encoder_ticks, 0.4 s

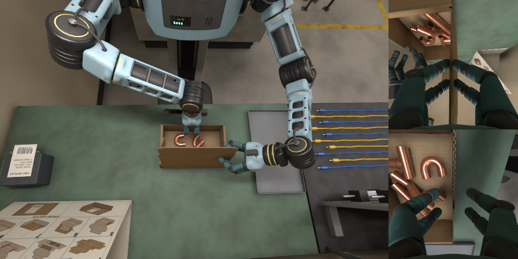R joints 107 15 -116 102 -78 64 81, 413 -5 93, 0 3 -100, -100 1 0, 40, tips 19 -28 131, 19 28 131, -19 28 131, -19 -28 131. L joints 58 29 -40 69 -82 87 19, 568 93 177, -5 -77 -64, 99 -12 7, 0, tips 19 4 127, 19 -10 130, -19 -11 126, -19 6 127. Torso joints 719. Base. Camera 667 -48 795, -31 7 -95, 4 100 6
3262,2224,723,3208,1166,2777,2965,40,19,-28,131,19,28,131,-19,28,131,-19,-28,131,2706,2374,1587,2834,1111,3038,2264,0,19,4,127,19,-10,130,-19,-11,126,-19,6,127,719,0,0,2048

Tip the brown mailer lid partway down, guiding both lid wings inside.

3296,2584,743,3349,1216,2750,2708,40,19,-28,131,19,29,131,-19,28,131,-19,-29,131,2707,2375,1587,2836,1110,3038,2264,0,19,-16,114,19,31,94,-19,19,104,-19,-25,104,719,0,0,2048
